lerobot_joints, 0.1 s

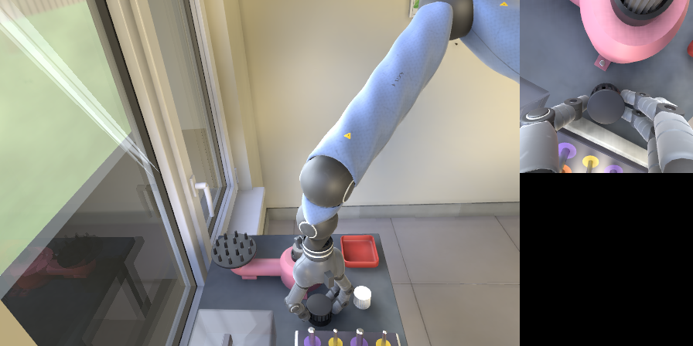R joints -53 134 38 114 -59 13 -57, 693 -366 814, 0 0 -100, -89 -46 0, 48, tips 0 -38 176, 15 33 178, -15 32 178. Torso joints 554. Base. Camera 702 138 1510, 14 -83 -54, -99 -10 -11
{"j1.pos": -53.3, "j2.pos": 133.9, "j3.pos": 38.2, "j4.pos": 114.1, "j5.pos": -59.1, "j6.pos": 12.7, "j7.pos": -57.2, "grip.pos": 31, "thumb_x.pos": 0.0, "thumb_y.pos": -38.1, "thumb_z.pos": 175.7, "index_x.pos": 15.2, "index_y.pos": 32.6, "index_z.pos": 177.7, "middle_x.pos": -15.2, "middle_y.pos": 31.8, "middle_z.pos": 177.9, "t1.pos": 554.0, "forward.pos": 0.0, "left.pos": 0.0, "turn_left.pos": 0.0}

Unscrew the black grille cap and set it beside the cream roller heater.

{"j1.pos": -53.5, "j2.pos": 133.9, "j3.pos": 38.0, "j4.pos": 114.0, "j5.pos": -58.8, "j6.pos": 12.4, "j7.pos": -57.4, "grip.pos": 22, "thumb_x.pos": 0.0, "thumb_y.pos": -35.1, "thumb_z.pos": 175.7, "index_x.pos": 15.2, "index_y.pos": 29.6, "index_z.pos": 177.7, "middle_x.pos": -15.2, "middle_y.pos": 28.9, "middle_z.pos": 177.9, "t1.pos": 554.0, "forward.pos": 0.0, "left.pos": 0.0, "turn_left.pos": 0.0}
